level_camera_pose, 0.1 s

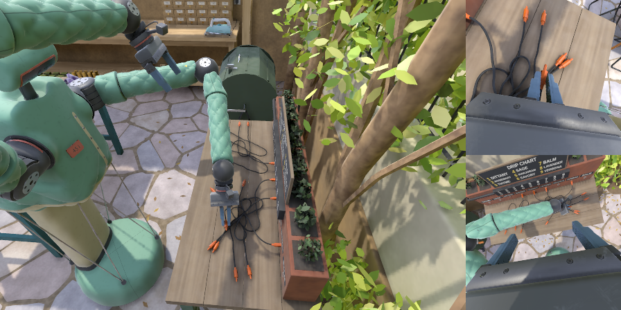R -198 380 770, 50 87 -4, -8 0 -100, 110. L -36 897 570, 4 79 -61, -100 0 -7, 12. Base. Camera 1761, -1 68 73, 100 1 0
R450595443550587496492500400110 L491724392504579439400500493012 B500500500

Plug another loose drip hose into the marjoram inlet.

R450595442 L497724393518579442404500470000
